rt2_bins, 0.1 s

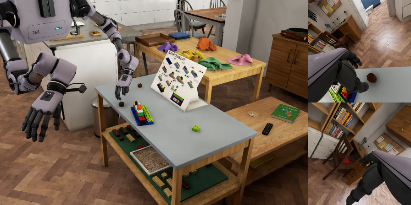R 662 -348 341, 5 -28 -96, 52 -81 27, 96, tips 15 -12 123, 26 105 124, 5 106 125, -16 106 122, -40 102 103. L 211 355 76, 0 0 -100, -28 96 0, 54, tips 15 -12 125, 24 -81 125, 5 -82 126, -11 -40 65, -27 -38 59. Base. Camera 1459 -687 869, -60 65 -46, 73 68 1

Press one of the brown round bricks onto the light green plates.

0 128 128 128 128 128 128 0 128 128 128 128 128 128 128 128 128 128 128 128 128 128 128 126 128 124 128 128 130 111 128 128 128 128 128 128 128 128 128 128 128 128 128 128 128 128 128 128
